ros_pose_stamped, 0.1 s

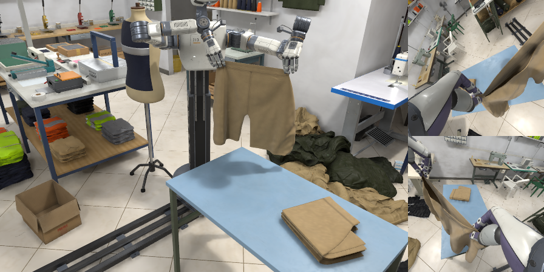R 467 49 1276, -5 40 -92, 100 -4 -7, 0, tips 16 41 126, 23 53 127, 4 48 125, -13 47 122, -28 49 110. L 632 341 1275, -8 9 -99, -72 68 12, 0, tips 16 -41 124, 22 -52 126, 6 -51 128, -13 -47 122, -28 -49 109. Base. Camera 2117 -286 1725, -88 13 -46, 14 99 0
right_pose: {position: {x: 0.4670, y: 0.0492, z: 1.2759}, orientation: {x: -0.710, y: -0.674, z: -0.120, w: 0.165}}
right_gripper: {position: 0.0000}
right_thumb: {thumb_x: 0.0162, thumb_y: 0.0405, thumb_z: 0.1256}
right_index: {index_x: 0.0228, index_y: 0.0534, index_z: 0.1266}
right_middle: {middle_x: 0.0041, middle_y: 0.0483, middle_z: 0.1252}
right_ring: {ring_x: -0.0127, ring_y: 0.0472, ring_z: 0.1218}
right_little: {little_x: -0.0280, little_y: 0.0486, little_z: 0.1095}
left_pose: {position: {x: 0.6320, y: 0.3409, z: 1.2752}, orientation: {x: 0.395, y: -0.917, z: -0.057, w: 0.020}}
left_gripper: {position: 0.0000}
left_thumb: {thumb_x: 0.0159, thumb_y: -0.0406, thumb_z: 0.1241}
left_index: {index_x: 0.0221, index_y: -0.0524, index_z: 0.1263}
left_middle: {middle_x: 0.0062, middle_y: -0.0507, middle_z: 0.1276}
left_ring: {ring_x: -0.0125, ring_y: -0.0469, ring_z: 0.1218}
left_little: {little_x: -0.0276, little_y: -0.0493, little_z: 0.1087}
base: {forward: 0.0000, left: 0.0000, turn_left: 0.000}

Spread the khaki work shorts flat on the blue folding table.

right_pose: {position: {x: 0.4516, y: 0.0800, z: 1.2742}, orientation: {x: -0.732, y: -0.644, z: -0.111, w: 0.193}}
right_thumb: {thumb_x: 0.0201, thumb_y: 0.0800, thumb_z: 0.1049}
right_index: {index_x: 0.0183, index_y: 0.0293, index_z: 0.1158}
right_middle: {middle_x: 0.0049, middle_y: 0.0387, middle_z: 0.1204}
right_ring: {ring_x: -0.0126, ring_y: 0.0479, ring_z: 0.1218}
left_pose: {position: {x: 0.6375, y: 0.3608, z: 1.2734}, orientation: {x: 0.375, y: -0.921, z: -0.102, w: 0.007}}
left_thumb: {thumb_x: 0.0197, thumb_y: -0.0751, thumb_z: 0.1054}
left_index: {index_x: 0.0186, index_y: -0.0295, index_z: 0.1158}
left_middle: {middle_x: 0.0048, middle_y: -0.0370, middle_z: 0.1199}
left_ring: {ring_x: -0.0125, ring_y: -0.0472, ring_z: 0.1218}
left_little: {little_x: -0.0275, little_y: -0.0497, little_z: 0.1092}
